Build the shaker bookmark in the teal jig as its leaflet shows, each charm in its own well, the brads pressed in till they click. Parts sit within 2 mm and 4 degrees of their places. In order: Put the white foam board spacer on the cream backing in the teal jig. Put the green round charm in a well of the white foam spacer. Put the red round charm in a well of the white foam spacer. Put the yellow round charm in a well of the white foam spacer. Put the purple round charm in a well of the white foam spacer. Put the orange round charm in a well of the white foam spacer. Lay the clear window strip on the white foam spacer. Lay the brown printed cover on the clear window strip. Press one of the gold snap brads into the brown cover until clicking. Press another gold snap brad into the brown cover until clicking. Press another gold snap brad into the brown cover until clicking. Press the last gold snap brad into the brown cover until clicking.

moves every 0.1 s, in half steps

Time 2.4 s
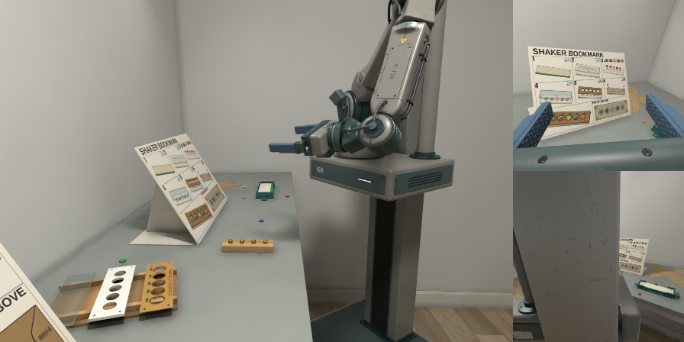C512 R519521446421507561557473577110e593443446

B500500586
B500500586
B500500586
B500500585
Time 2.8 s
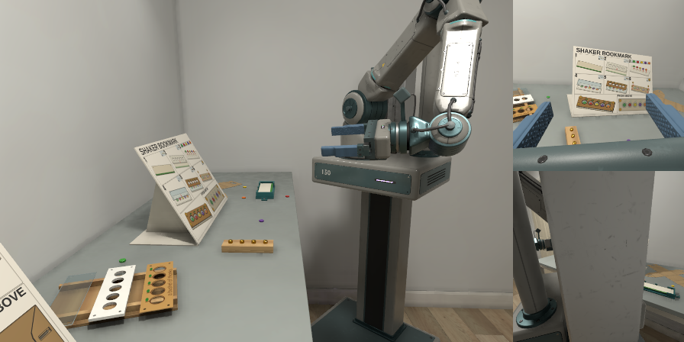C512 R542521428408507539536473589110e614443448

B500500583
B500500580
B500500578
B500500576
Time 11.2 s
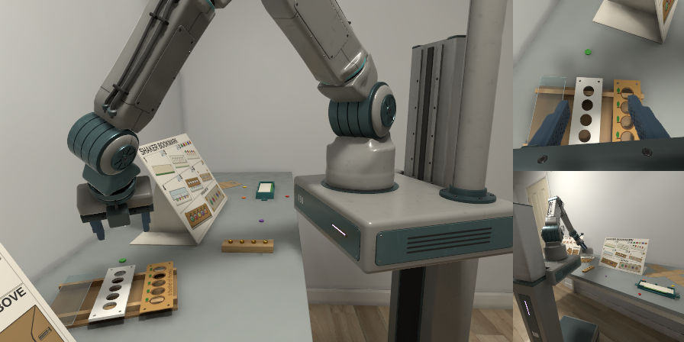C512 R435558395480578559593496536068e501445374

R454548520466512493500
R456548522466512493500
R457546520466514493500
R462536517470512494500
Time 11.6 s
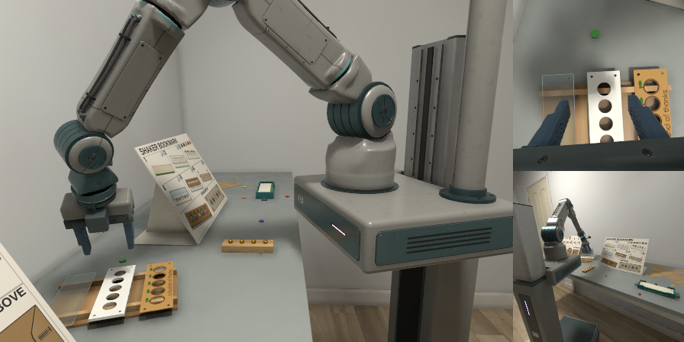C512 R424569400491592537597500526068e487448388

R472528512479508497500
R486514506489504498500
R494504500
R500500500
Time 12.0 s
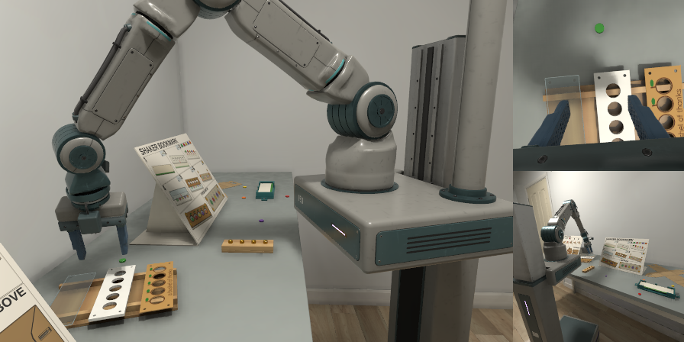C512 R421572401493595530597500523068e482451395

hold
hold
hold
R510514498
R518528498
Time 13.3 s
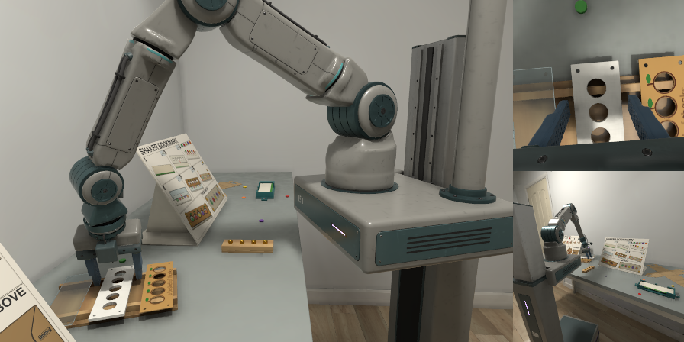C512 R427585400493595530597500524068e479457391

R500500500500500500484
hold
hold
hold
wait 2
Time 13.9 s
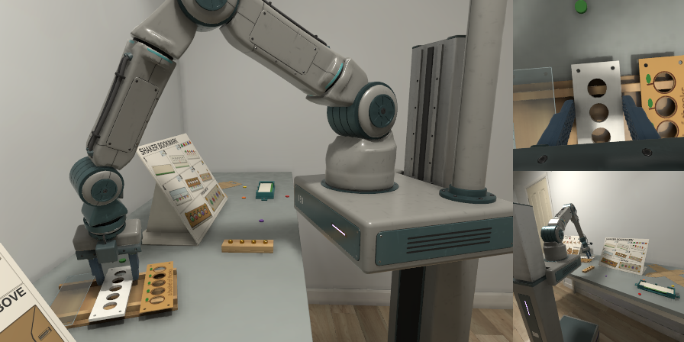C512 R427586400493595530597500524055e479457391

R501478501
R509456508
R531444531500502500500e532446516
R553444554500504500500e542436522
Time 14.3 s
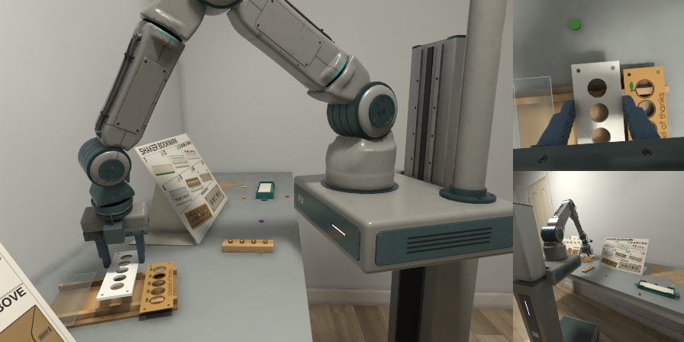C512 R432576404493595530597500523055e483450393

R568442571500506500500e548428533
R577440582500508500500e553428540
R579446589500508500500
R575452593501506499500
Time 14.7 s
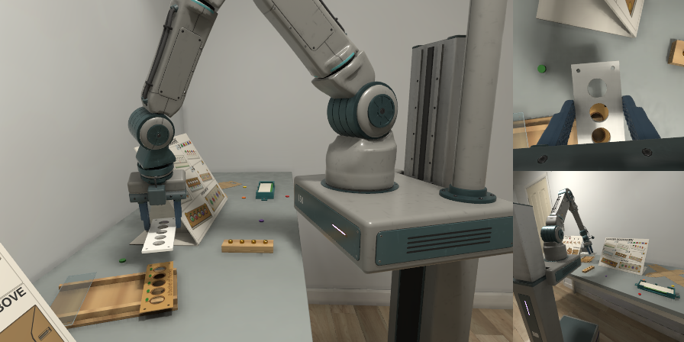C512 R448564422494595530598501519055e495435401

R566462602500506497500
R560474612500508497500
R553488620500508500500
R546496621500506500500
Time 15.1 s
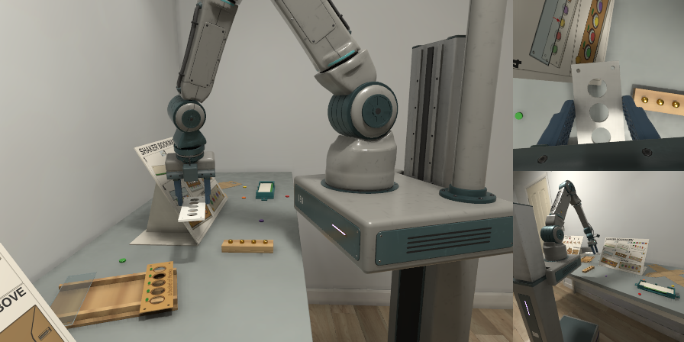C512 R461560447496595530599500513055e502427414

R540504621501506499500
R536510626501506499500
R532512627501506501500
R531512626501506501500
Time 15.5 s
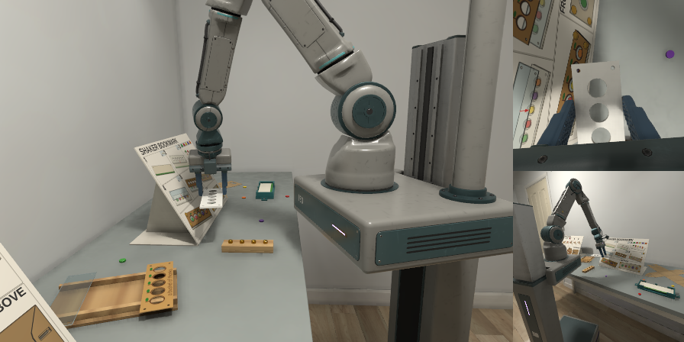C512 R469562474497595531600500509055e501427429

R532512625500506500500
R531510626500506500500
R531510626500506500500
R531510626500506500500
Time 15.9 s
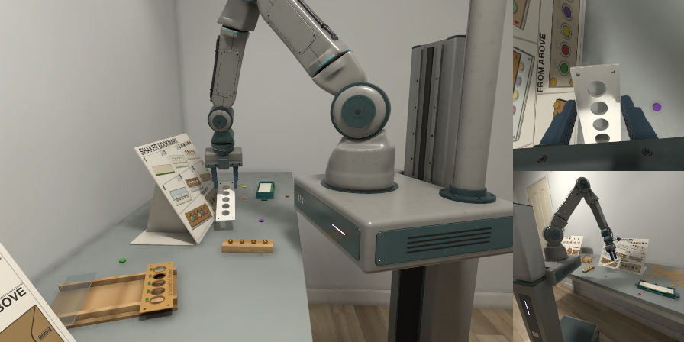C512 R476564501499595530600499504052e502431449

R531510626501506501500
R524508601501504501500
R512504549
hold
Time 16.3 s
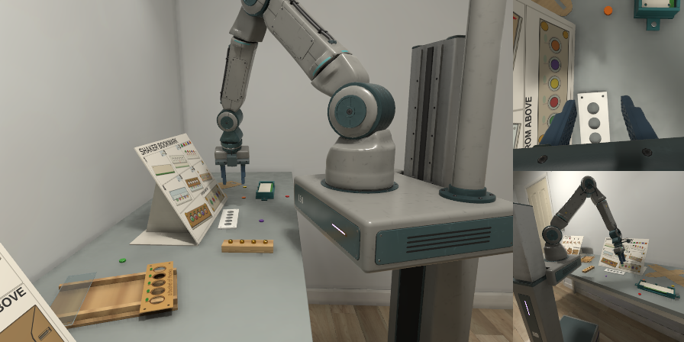C512 R480566518500595531600500502052e507435464

hold
R497514492500500500511
R495532482
R490550469
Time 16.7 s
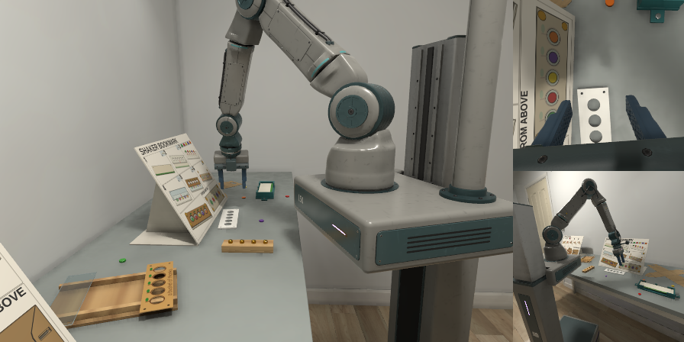C512 R479570515500595530600500502063e503437464

R489558462501502499500
R489558465
R490552472501502501500
R495540482
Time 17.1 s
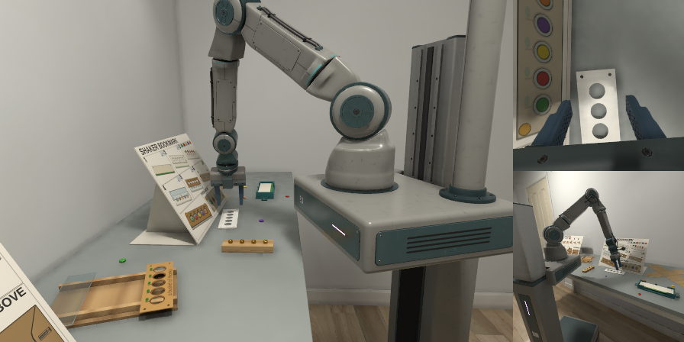C512 R477582509500595531600500501063e490446458

R498528490
R500522494
R500524497
R499522499
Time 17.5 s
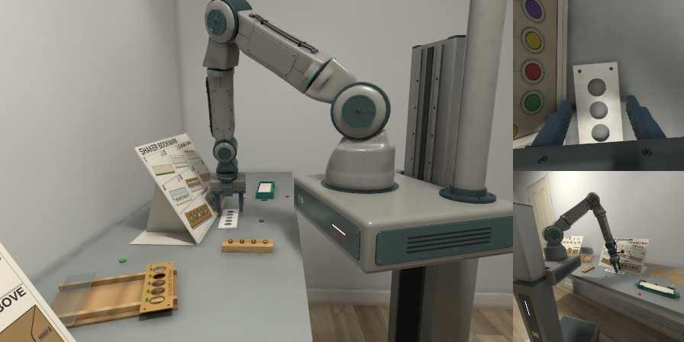C512 R477587508500595531600500501063e485451457

R499520499
R500512500
hold
hold
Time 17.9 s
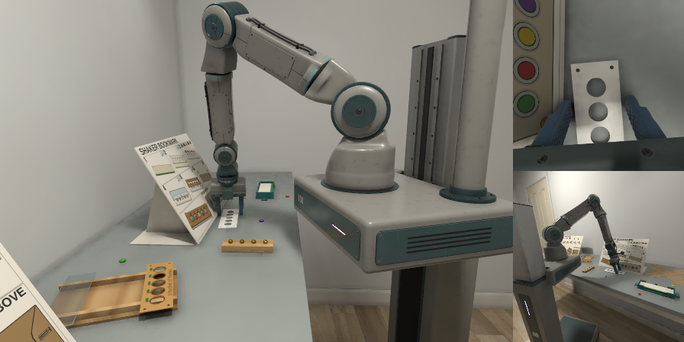C512 R477590507500595531600500501063e483453457

R500500500500500500489
hold
hold
hold
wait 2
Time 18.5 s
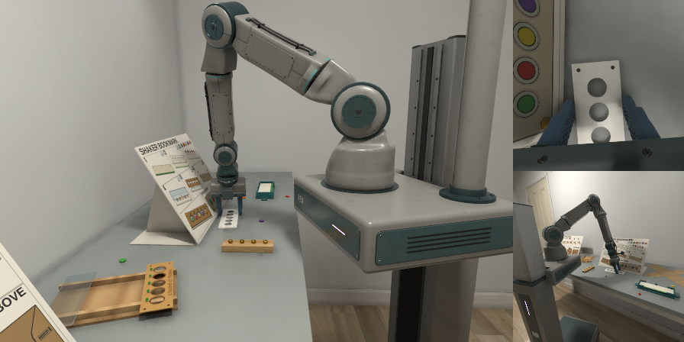C512 R477590507500595531600500500055e483453457

R500478503
R502454513
R509444541
R514448573499502499500
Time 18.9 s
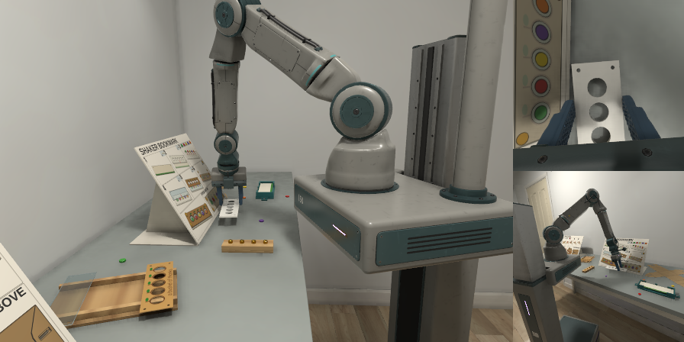C512 R478581513500595531600500500055e490447460

R517458594499504499500
R518468601500504500500
R518478601500504500500
R518486604500504500500
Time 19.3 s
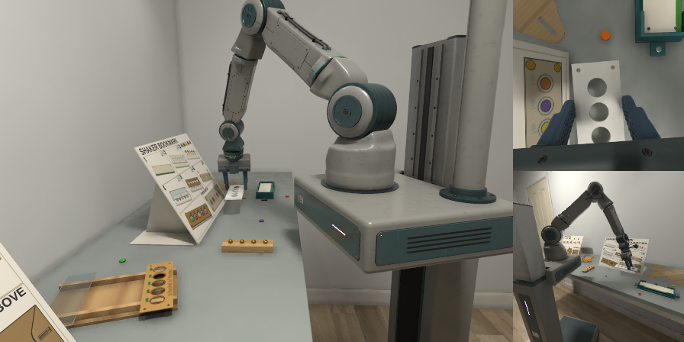C512 R482574535502595531600499497055e506444477

R519494607500504503500
R520498605500504503500e542534561
R520502605e536540558
R518504604500504500500e536546558
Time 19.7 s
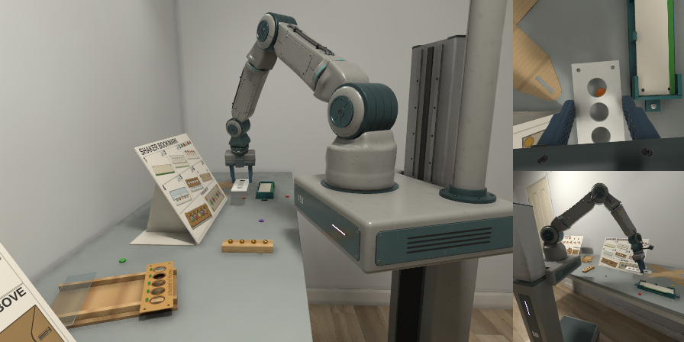C512 R486574559502595530600500495055e516452491

R520504605
R520502605501504501500
R518500601
R518500593503502500500
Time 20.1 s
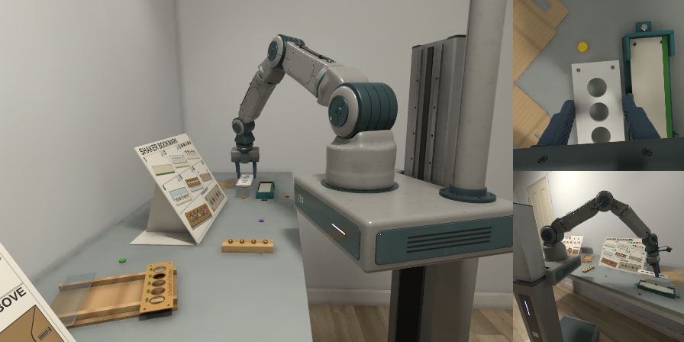C512 R490574581503595530600500492055e524464503

R513500572501502499500
R508498548
R504498522
hold
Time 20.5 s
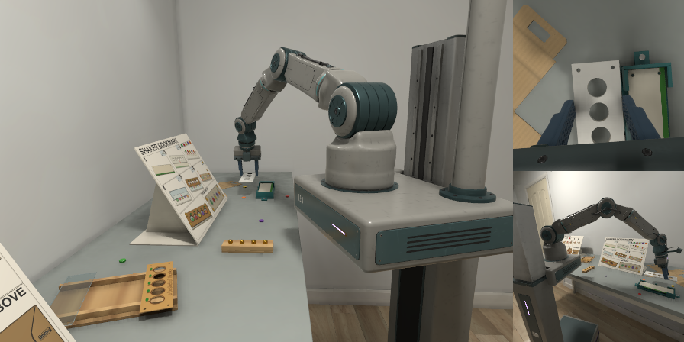C512 R492574590503595531600499491055e526472507

hold
R514502497
R531506493
R551510489
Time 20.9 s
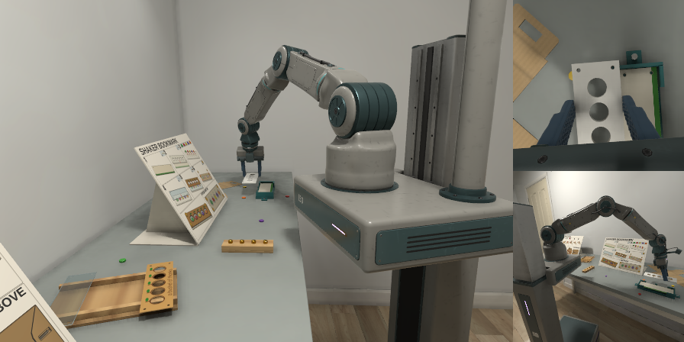C512 R496575589503595531600499491055e528471507

R560514485
R560516485
R552520488
R537522493
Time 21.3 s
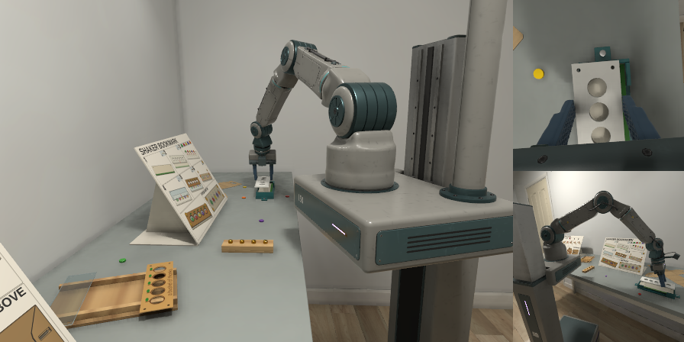C512 R507579586503595531600499491055e534467507

R518522495
R507512498
R501504499
hold
hold
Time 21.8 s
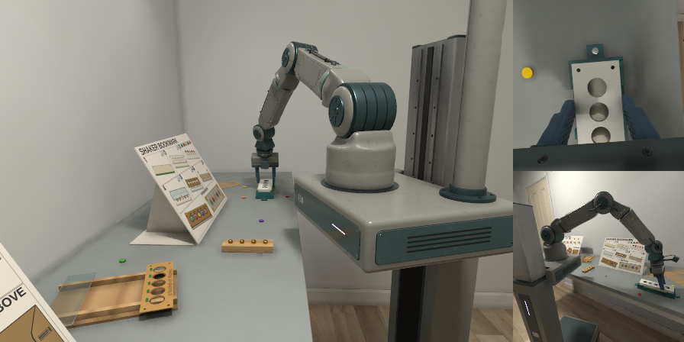C512 R510582586503595531600499491055e535468508

R501506499
R501514499500498500500
R501518499
R500516500
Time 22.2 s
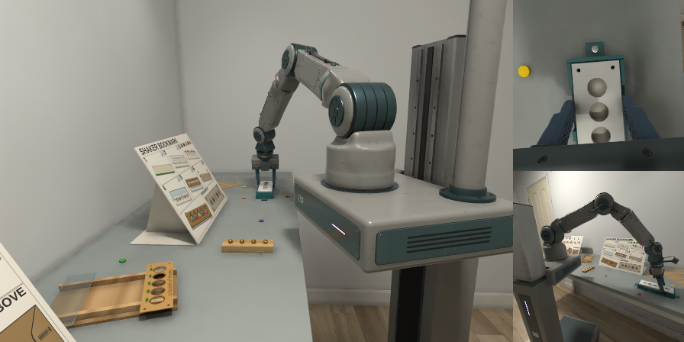C512 R510584586503595531600499492055e535469509

R500510500
hold
hold
hold
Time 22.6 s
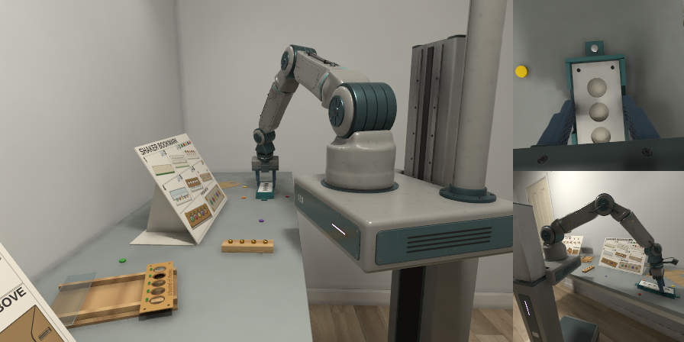C512 R510585586503595531600499492055e534470509

R499502499500500500510
R499502499500500500509
R500500500
hold
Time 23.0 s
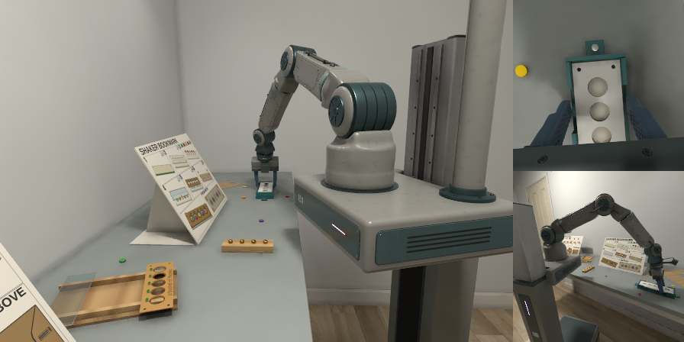C512 R510585586503595531600499492064e534470509

R500486497
R498464496
R488448475500496500500
R473444440500486500500
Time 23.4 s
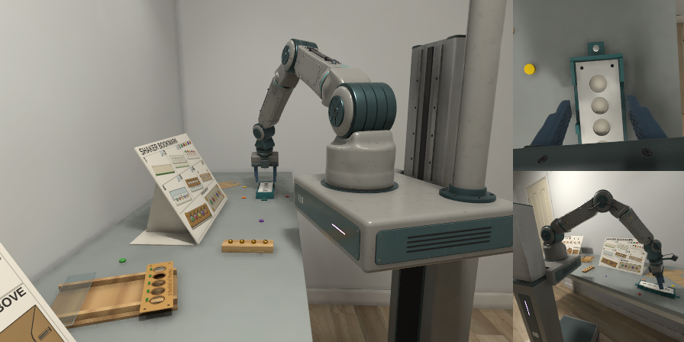C512 R509579583503595531600499493064e535464506

R458442413500480500466
R452442396499476499500
R450446386499474499500
R448452382500474500500
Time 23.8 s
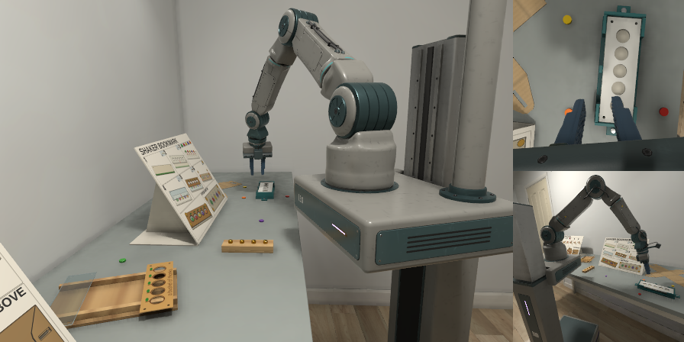C512 R499567562498595532599499511030e531446494

R447456380499476501500
R448460379497476500500
R450464378499476499500
R451466376500476500500
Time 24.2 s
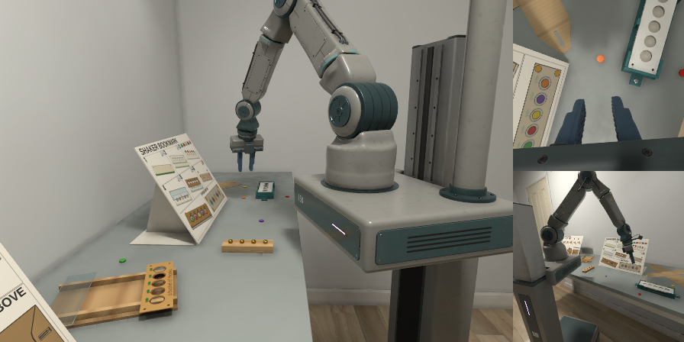C512 R488558536492595530596499529030e527432478

R450468375500476500500
R452472375499476499500
R452474375497476500500
R454476373499478501500
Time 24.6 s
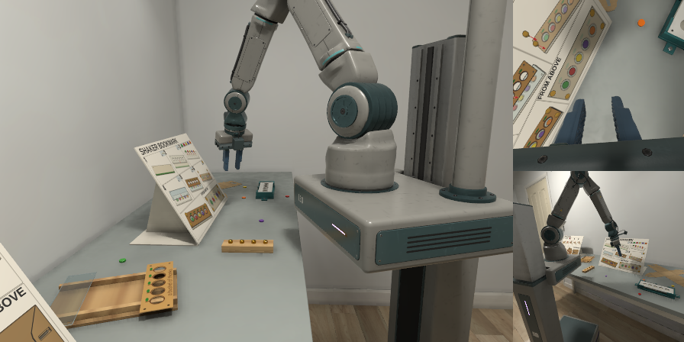C512 R478551508486595528589499546030e524423461

R455478372500480500500
R456480370499484499500
R458482372499486499500
R459484370500486500500
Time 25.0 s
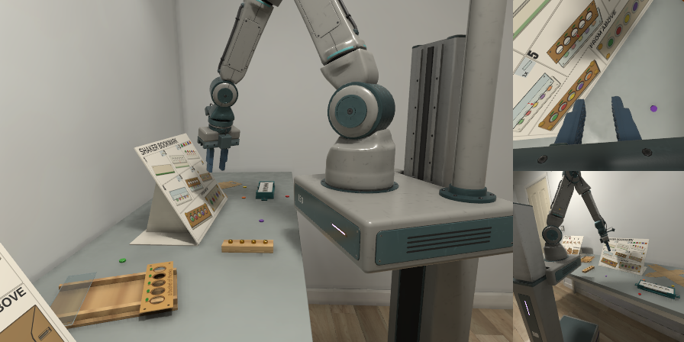C512 R468547480483595527582499557030e523418445

R455494372500486500500
R447506375499488501500
R437524385497488500500
R428542395499486499500
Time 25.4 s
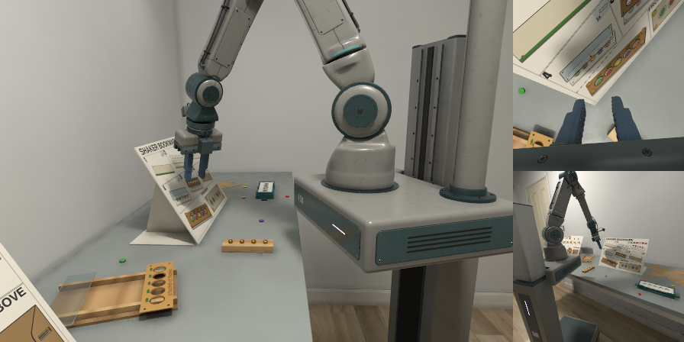C512 R457548454480595525577500564030e516419434

R420560410500488500500
R413572423500490500500
R412580436499492501500
R413584447499492501500
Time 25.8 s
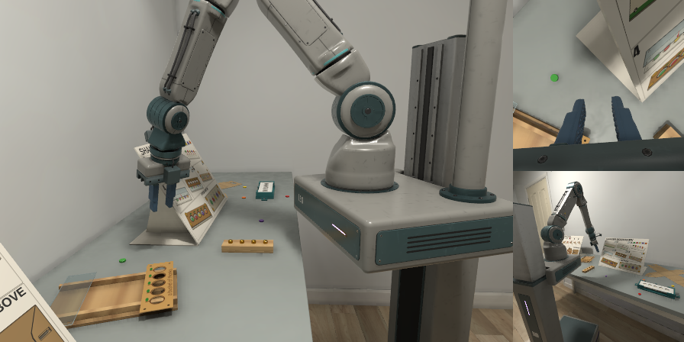C512 R438563436479595523571499570030e495432427

R418584457500492503500
R425578466501492501500
R440562477500494500500
R460540487499496501500
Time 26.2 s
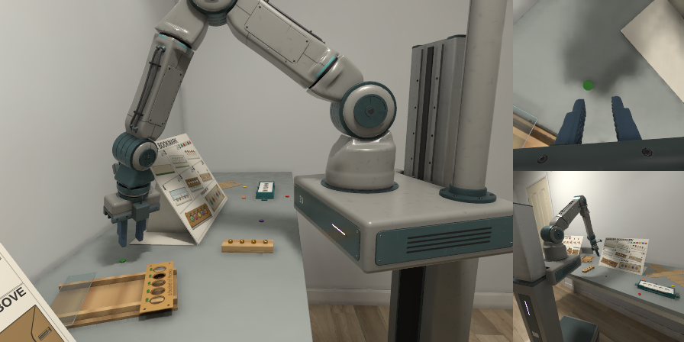C512 R422579428478595522568499574030e479448423

R477522495
hold
hold
R499498501
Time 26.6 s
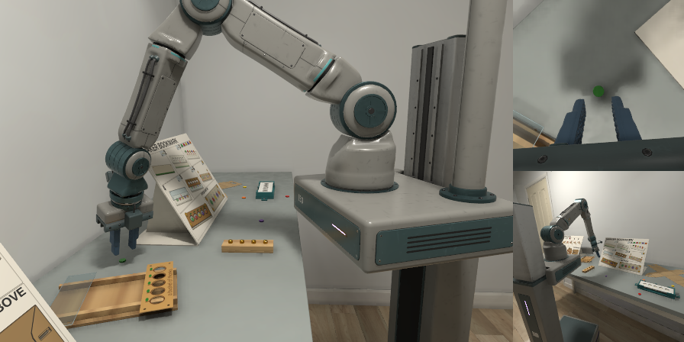C512 R419582427477595522567500574030e477451422

hold
R496506504
R489516512
R484524515
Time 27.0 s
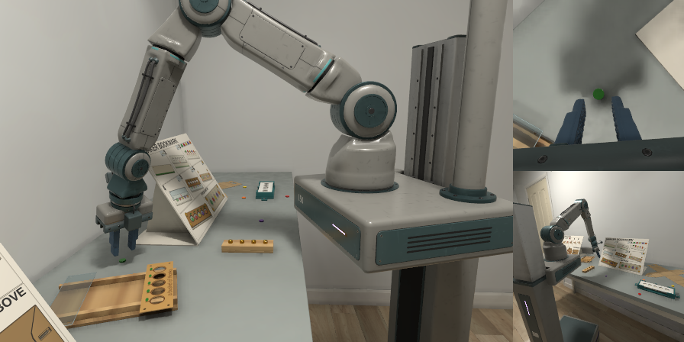C512 R418584428477595521567500574030e476453423

R485528513
R491526510
R496522507
R497514503
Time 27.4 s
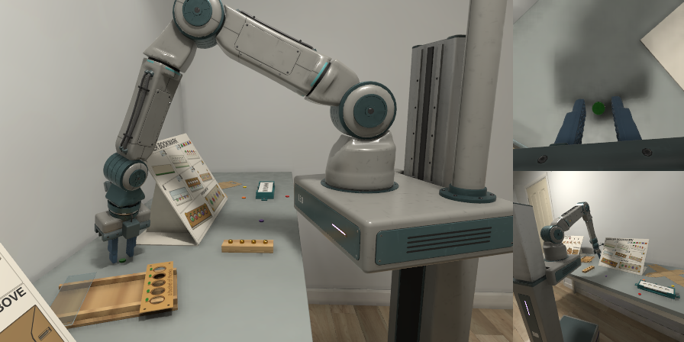C512 R416589431477595521567500574030e472458424

hold
hold
hold
R500500500500500500482
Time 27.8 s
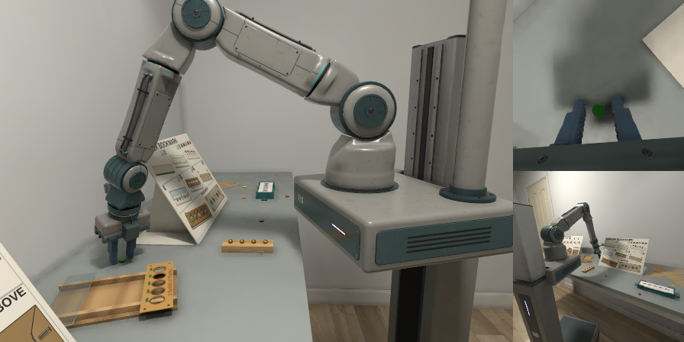C512 R415590431477595521567500574030e472459424

hold
hold
hold
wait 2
R501478499
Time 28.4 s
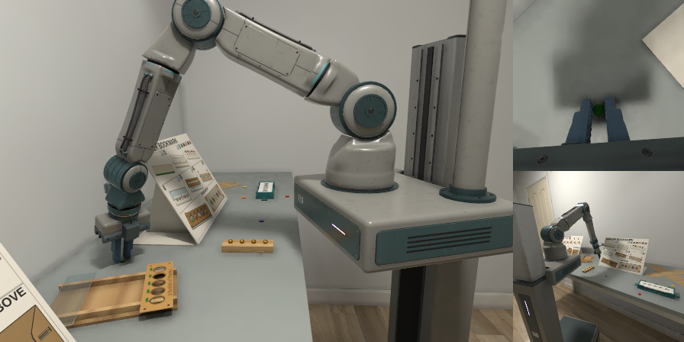C512 R416590431477595521567500574015e472458424

R504450501500502500500
R513422507500508500500
R523402513500516500500
R529386516500522500500
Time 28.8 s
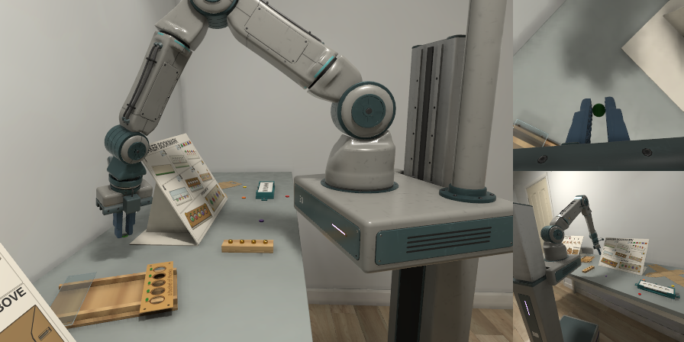C512 R419571432478595523573500569015e480447427

R533378517500524500500
R536374520500524500500
R539378525500524497500
R550392543500526497500
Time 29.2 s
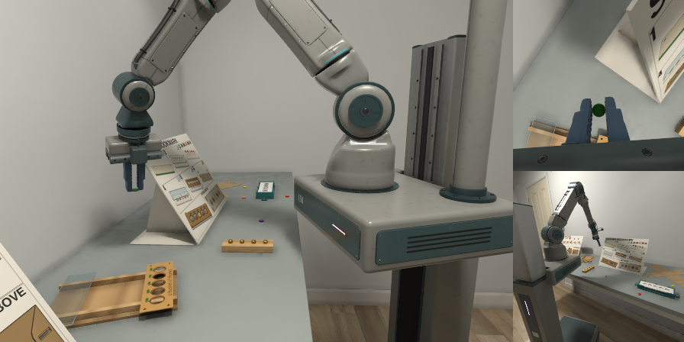C512 R427545437482595527584500554015e497430431

R563412564499526499500
R573448586500524500500
R578486599501522499500
R574522603500522497500
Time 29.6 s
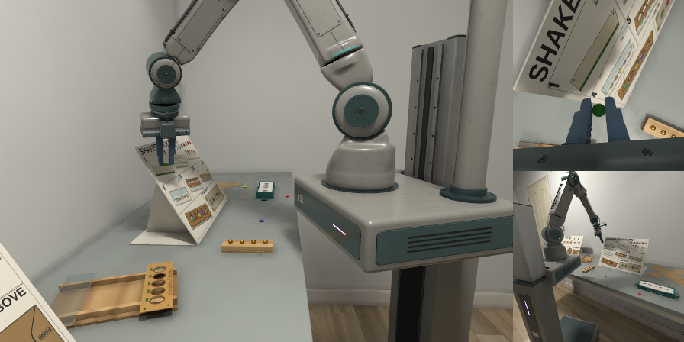C512 R443536456488595530592500539015e513421435

R571542603500522500500
R571550603500522500500
R569550602501522499500
R568550603501522499500
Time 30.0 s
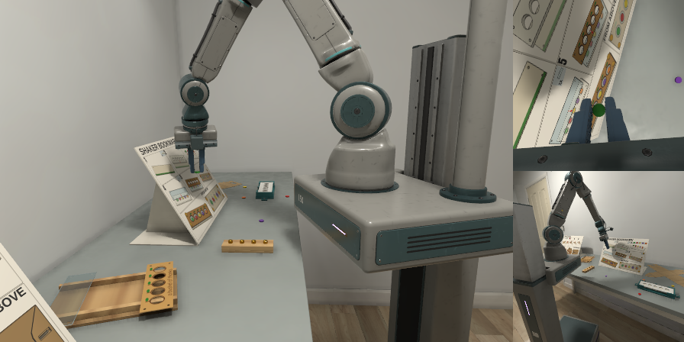C512 R459547479493595531597500523015e513422442

R567548605500520500500
R568546606500518500500
R568544606500518500500
R565542606503516500500
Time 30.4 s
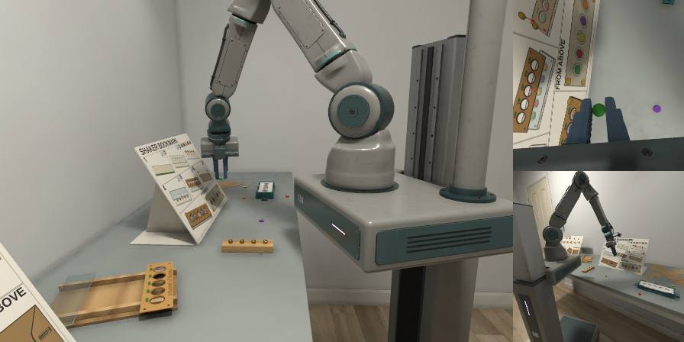C512 R472556499497595531599500510015e511426453

R564540608503516500500
R564538608500516500500
R564538611500516500500
R564538611500516500500
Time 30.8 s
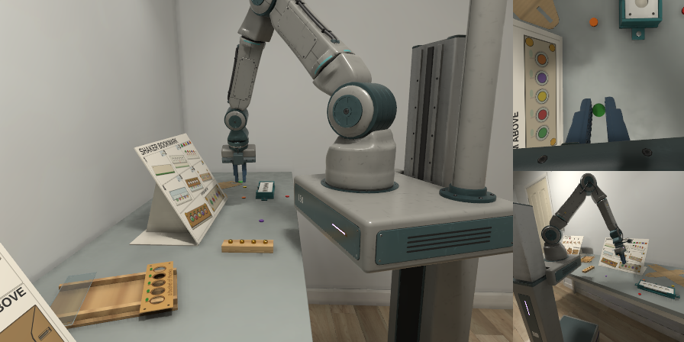C512 R487566525502595532600499497015e512434469

R562538606500516500500
R564538608501516501500
R561536608501514501500
R555532597501512499500
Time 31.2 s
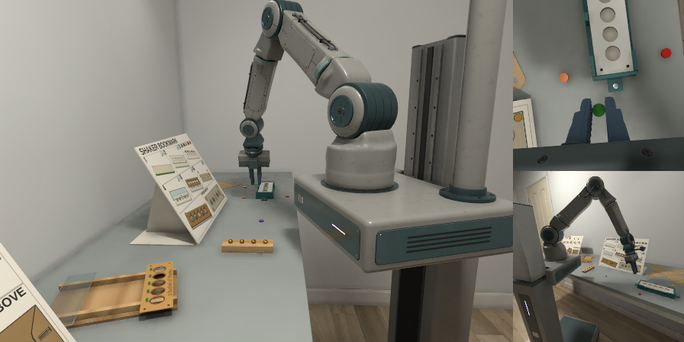C512 R501574549505595531599500485015e520444487

R547528582501512499500
R532520557501508501500
R523512537501506501500
R511506518
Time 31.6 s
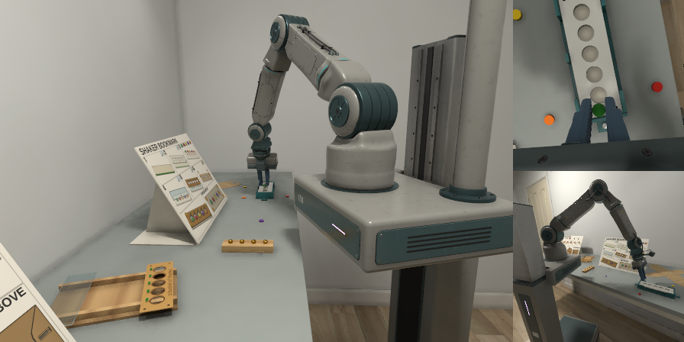C512 R508578560507595531598500479015e526451496

R502502504
hold
hold
R500512511
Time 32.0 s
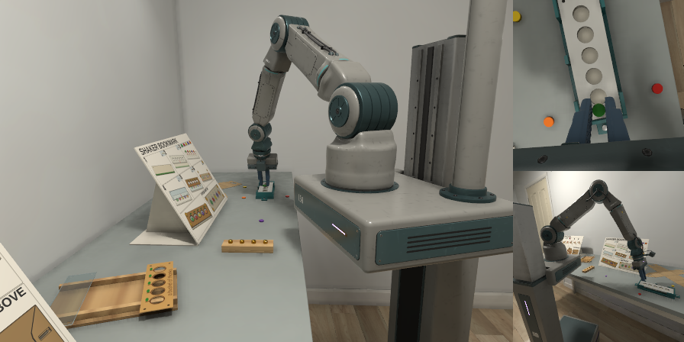C512 R508579560507595532598500479015e526452496

R502524521
R504528517
R502520507
R500510500
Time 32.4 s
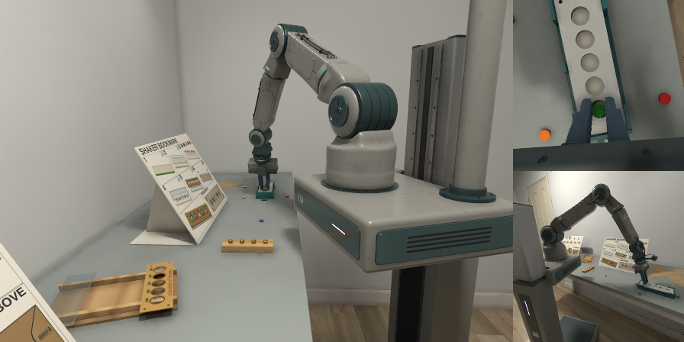C512 R508584563507595531598500479015e525457499

hold
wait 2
R501500501
R503500500
R503500500
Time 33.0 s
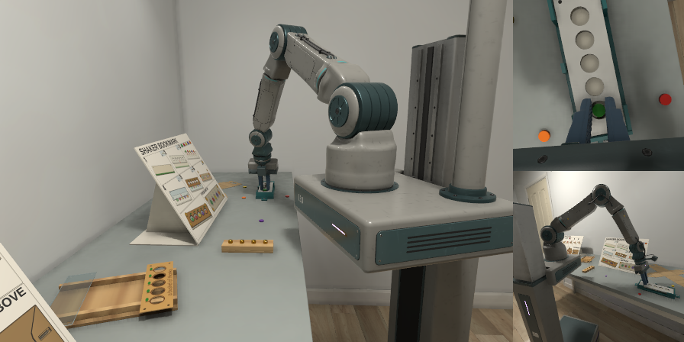C512 R508584564507595531598500479015e525457499

hold
hold
R500500500500500500508
hold
